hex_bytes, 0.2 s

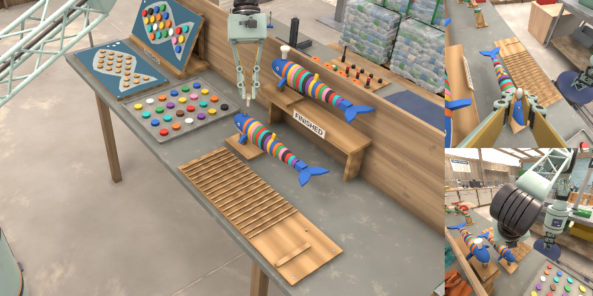R 84 807 1265, 3 80 -60, -100 0 -5, 15. Base. Camera 1027, 0 63 77, 100 0 0

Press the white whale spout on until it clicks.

70883D83883D8627BDFFF800800800
